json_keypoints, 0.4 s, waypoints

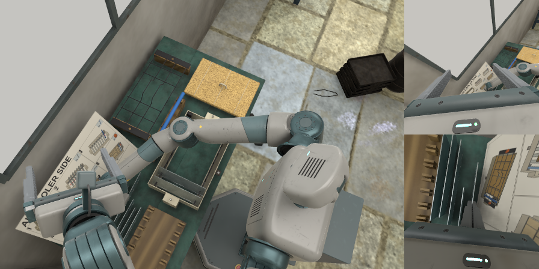R 646 209 32, 1 29 -96, 100 -1 0, 1. L 576 200 847, 66 -44 -61, -69 -68 -24, 128. Base. Camera 308 267 1460, 8 -36 -93, -92 -39 7
{"right": {"points": [645.4, 174.0, 146.8, 635.6, 209.1, 32.0, 656.9, 208.8, 32.1]}, "left": {"points": [497.1, 252.8, 920.8, 524.8, 149.4, 829.2, 626.7, 250.5, 865.3]}, "base": [0.0, 0.0, 0.000]}

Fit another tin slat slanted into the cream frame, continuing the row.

{"right": {"points": [643.9, 159.7, 199.3, 634.9, 197.2, 85.2, 655.1, 195.9, 85.0]}}
